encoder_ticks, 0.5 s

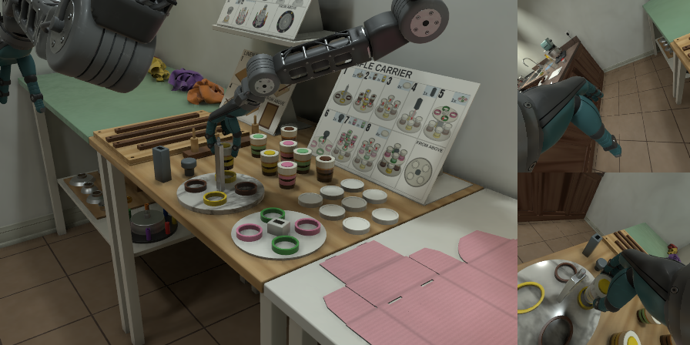R joints -9 26 -27 92 -8 -43 47, 422 -237 94, 0 0 -100, 100 -8 0, 40, tips 15 18 125, 24 73 125, 6 73 125, -10 43 56. L joints 28 15 -32 82 9 -66 31, 632 148 282, 0 0 -100, -100 0 0, 96, tips 15 12 123, 21 -106 124, 4 -106 125, -13 -107 122. Torso joints 768. Base. Camera -246 750 551, 46 -79 -40, -87 -50 -1
1945,2346,1740,3097,1955,1561,2580,40,15,18,125,24,73,125,6,73,125,-10,43,56,2366,2221,1682,2976,2145,1298,2400,96,15,12,123,21,-106,124,4,-106,125,-13,-107,122,768,0,0,2048

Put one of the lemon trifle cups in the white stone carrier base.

1963,2324,1735,3030,1941,1598,2582,25,17,40,120,23,62,123,6,63,122,-10,43,56,2366,2221,1682,2976,2145,1298,2400,96,15,12,123,21,-106,124,4,-106,125,-13,-107,122,768,0,0,2048
